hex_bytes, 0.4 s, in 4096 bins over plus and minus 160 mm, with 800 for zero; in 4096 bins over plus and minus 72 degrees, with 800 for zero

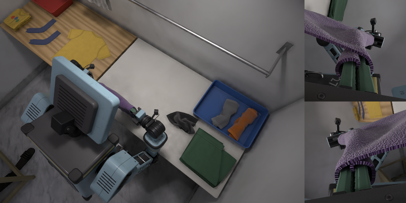R -173 910 305, -74 20 64, 9 98 -20, 3. L -343 911 436, 82 21 -53, 23 -97 -4, 3. Base. Camera 1267, -4 94 35, 100 5 0

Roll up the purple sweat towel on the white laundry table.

99199187D7D17EC819FFC98B6748828307F07E6FFF800800800
